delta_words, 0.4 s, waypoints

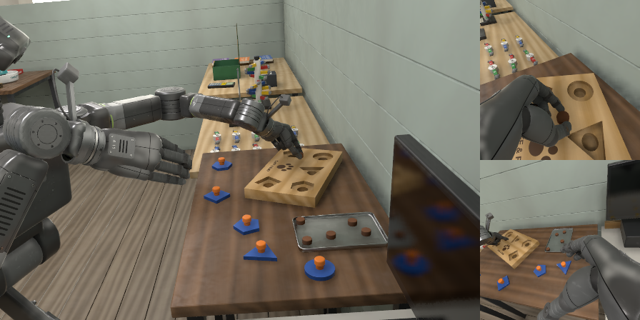R -177 281 710, 4 64 77, 100 2 -7, 96, tips 15 -12 123, 21 106 124, 4 106 125, -13 107 122, -28 104 102. L 140 488 1212, 55 83 -12, -21 0 -98, 7, tips 16 -31 124, 15 -63 125, 6 -44 69, -10 -41 61, -21 -40 55. Camera 1377, -3 38 92, 100 8 0

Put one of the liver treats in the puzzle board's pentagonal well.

R right 0 tipaway 0 L left 12 down 9 away 82 ccw 6 close 7t500496499i500504499m500500500r500500500l501500501
